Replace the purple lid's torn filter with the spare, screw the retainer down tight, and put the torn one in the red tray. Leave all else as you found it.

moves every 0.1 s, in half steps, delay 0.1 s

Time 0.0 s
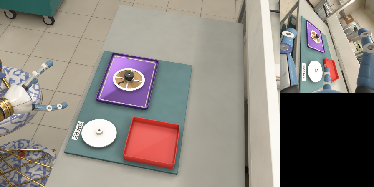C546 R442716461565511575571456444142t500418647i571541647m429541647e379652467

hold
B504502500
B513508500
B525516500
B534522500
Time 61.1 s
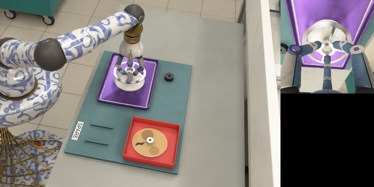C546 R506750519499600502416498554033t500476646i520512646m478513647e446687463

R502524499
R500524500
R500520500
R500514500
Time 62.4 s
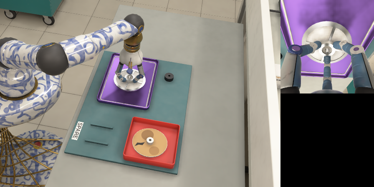C546 R506759519499600502416498554033t500476646i520512646m477513647e448690461

R500486500500498500500t500499500i501500500m499501500
R500466500500490500500t500498500i501501500m499501500
R507448501500480500500t500498500i501501500m498501500e501494506
R533446505500474500500t500494500i506504500m495503500
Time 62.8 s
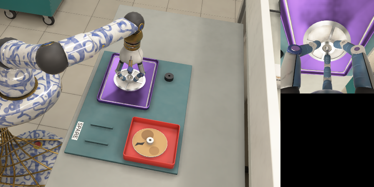C546 R506756519499600502414498551036t500474646i521513647m476514647e447689462

R564456510500474500500t500489500i511506500m491505500
R585476514500474500500t500489500i511506500
R597490515500474500500
R601500514500474500500e567536571
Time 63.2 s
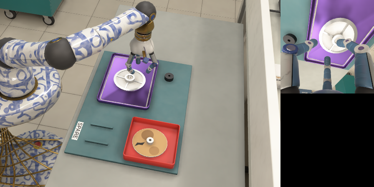C546 R518747521499600502406498534055t500464647i530518647m469518647e455690469

R601502514499474498500e564540578
R601506514499474498500e561540591
R592512513499476498500e551538598
R566524510498486496500e538534573
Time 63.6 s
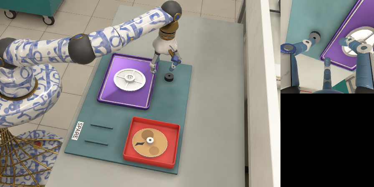C546 R539747523497600502401497516062t500461647i534520647m467519647e469698486

R538532507498494496500
R518522501
R507510501
hold
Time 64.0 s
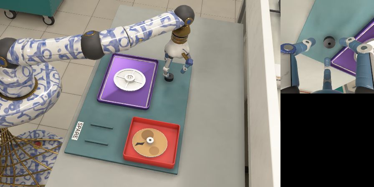C546 R549752525498600502400498509062t500461647i534520647m467519647e474704497

hold
R494514501t500503500i497498500m503498500
R487528501499500498500t500505500i495497500m505497500
R487536501t500505500
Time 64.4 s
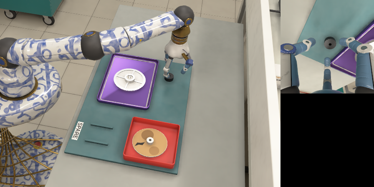C546 R548753525499600502400499509061t500461647i534520647m467519647e474705496

R492534501499502498500t500505500i495497500m505497500
R494526501499500498500t500505500i495497500m505497500
R497514499499500498500t500505500i495497500m505497500
R500506500499500498500t500505500i495497500m505497500
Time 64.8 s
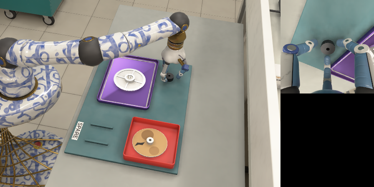C546 R546760525500600501400500509047t500468647i528516647m473516647e473706490

Rt500505500i495497500m505497500
Rt500505500i495497500m505497500
Rt500505500i495497500m505497500
Rt500505500i495497500m505497500
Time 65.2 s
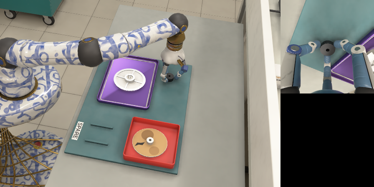C546 R546761525501600500400501509034t500474647i522513647m479512647e473706490

Rt500501500i497498499m503498499
Rt500511495i484491492m516491492
R500498500t500522488i471484481m529484481
R500492500t500529483i464480473m536480472
R500484500
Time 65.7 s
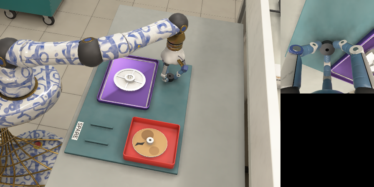C546 R546761525501600500400501509029t500477646i520511647m481511647e473706490

R498468501
R498450501t500526485
R500440500
R498442501
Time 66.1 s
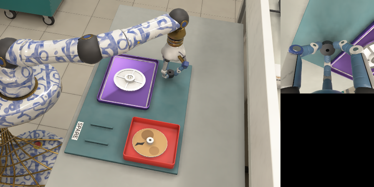C546 R546754525501600500400501509028t500479645i519512646m481511646e472703491

R500462500
hold
hold
hold
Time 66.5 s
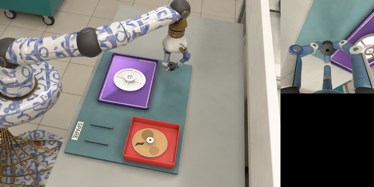C546 R546746525501600500400501509028t500478645i519512646m481511646e472699495

R484500499500486500500e494502476
R467498495500472500500e486496456
R454498490500466500500
R445498490501466502500
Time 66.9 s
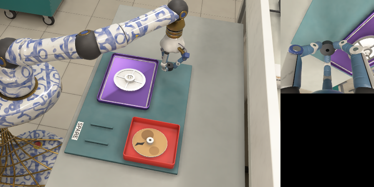C546 R543746525501600500400501499028t500478645i519512646m481511646e470699490

R434498490499466503500
R429498488499466503500
R426498487501466502500e464492440
R426498487502466504500e463496442
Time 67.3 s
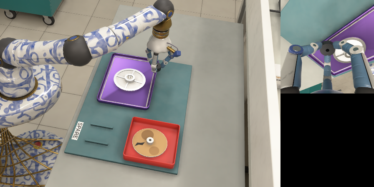C546 R530746523501600499403501475028t500478645i519512646m481511646e463695477

R427498489500466504500e464496450
R430500490500466504500e464496455
R439504491502466504500e469502461
R448510493501468502500e476508467
